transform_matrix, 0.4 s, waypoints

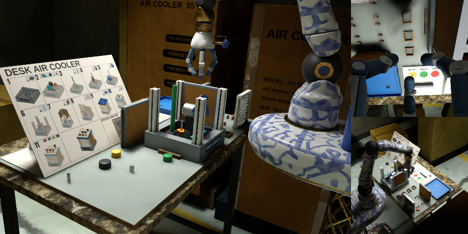R 461 -23 230, -2 -2 -100, 55 83 -3, 40, tips 0 -28 147, 25 14 146, -24 14 146. Base. Camera -36 998 437, 48 -82 -32, -85 -52 6
matrix: -0.833 0.553 -0.021 0.461 0.554 0.833 -0.018 -0.023 0.008 -0.026 -1.000 0.230; gripper: 0.040; thumb: 0.000 -0.028 0.147; index: 0.025 0.014 0.146; middle: -0.024 0.014 0.146
base: 0.000 0.000 0.000

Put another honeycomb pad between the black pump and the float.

matrix: -0.519 0.855 -0.008 0.488 0.855 0.519 -0.017 -0.086 -0.010 -0.016 -1.000 0.212; index: 0.024 0.013 0.146; middle: -0.025 0.014 0.146
